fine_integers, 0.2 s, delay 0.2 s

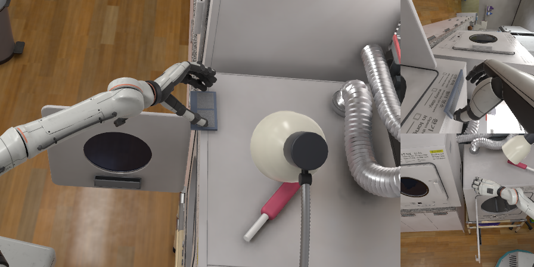R 531 511 1197, 81 18 -56, -17 98 7, 106, tips 21 2 177, 30 129 178, 6 130 178, -18 127 173, -39 129 154. Camera 637 -673 2492, -5 64 -77, 98 19 9
53083,51051,119691,-1428,21679,1759,10616,2117,214,17732,2988,12919,17822,608,13002,17802,-1802,12730,17304,-3908,12863,15435

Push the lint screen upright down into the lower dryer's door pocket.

49693,50275,120494,-2694,21269,893,10386,2080,-338,17639,3009,13183,17818,613,10857,17804,-1797,10559,17304,-3906,10818,15536
